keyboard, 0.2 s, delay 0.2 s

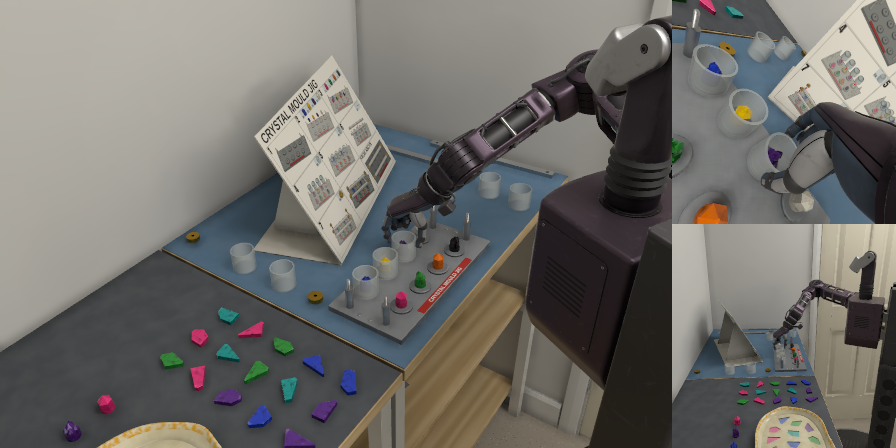R 88 712 967, 0 100 1, -95 -1 33, 29, tips 13 11 104, 12 67 106, 5 38 52, -9 35 47, -18 35 43. Base. Camera 759, -3 57 82, 100 6 0

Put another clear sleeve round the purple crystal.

> z8 thumb 0 -1 0 index 0 2 0
